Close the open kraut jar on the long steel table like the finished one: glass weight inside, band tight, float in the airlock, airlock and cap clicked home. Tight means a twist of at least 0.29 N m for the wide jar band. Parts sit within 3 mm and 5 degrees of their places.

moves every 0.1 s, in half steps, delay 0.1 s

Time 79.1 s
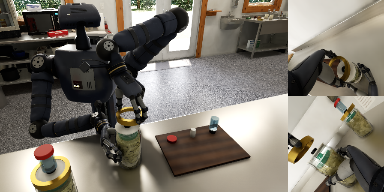C529 R483620380592500461461500408096t515488623i521606624m504606625r488607622l472603603e373642430 L487587379501600500428500570086t515505624i524404625m506402625r490458557l478459552e533523443

L496500499
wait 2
Lt501473501m500511500
Lt500475501i498515501
Lt500482502i497507502m499533491r500501501
Lt500495502i494498501m499548474r500502503l500501501
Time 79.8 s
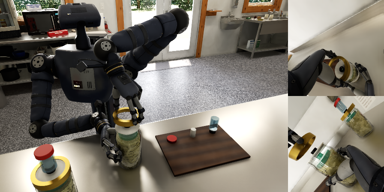C529 R483620380592500461461500408096t515488623i521606624m504606625r488607622l472603603e373642430 L485587378500600500429500571087t515505624i524404625m506402625r490457556l478458551e533523441

Lt500502500i494495500m500553458r500503508l500501503
Lt498499500i494489497m503545453r500501505l501503506
Li496492497m502514470r500501504l501501505
Li498495498r500500502
Lt500502500m500501497r500500502l500500502
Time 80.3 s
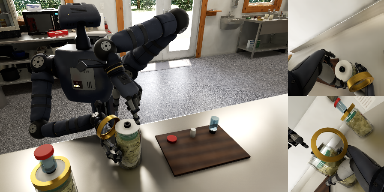C529 R483620379592500461461500408096t515488623i521606624m504606625r488607622l472603603e373642430 L485587378500600500429500571069t515510623i516396624m506456578r490459562l479461556e533523441

Lr500500502l500500502
Lr500500502
Lr500500502l500500502
hold
hold
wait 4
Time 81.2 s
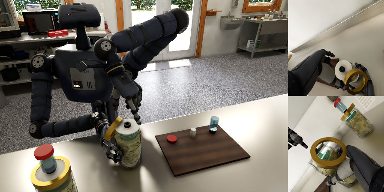C529 R483620380592500461461500408096t515488623i521606624m504606625r488607622l472603603e373642430 L485587378500600500429500571071t515512623i515395624m506457575r490460566l478461560e533523441

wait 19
Lt500495501i500504501
Lt500486502i500516502
Lt500484501i500518502
Lt500487500i500514500
Lt500491500i500511500
Lt500487500i500511500
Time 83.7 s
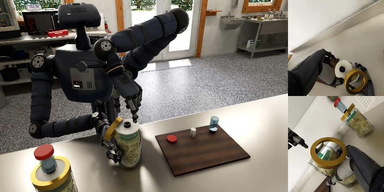C529 R483620380592500461461500408096t515488623i521606624m504606625r488607622l472603603e373642430 L485587378500600500429500571046t515496625i515412626m506457575r490460566l478461560e533523441

Lt500486500i500512500
Li500505500
Lt500498500i500505500
Lt500499500
Lt500501500i500502500
Lt501491498i501510498m500499498r500500499l501500499
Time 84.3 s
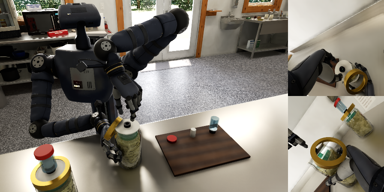C529 R483620380592500461461500408096t515488623i521606624m504606625r488607622l472603603e373642430 L485587378500600500429500571025t515482625i515426626m506457575r490460566l478461560e533523441

Lt500498500i500502500m500499500r500501500l501500500
Li500499500
Li499495501
hold
Lr500499500
hold
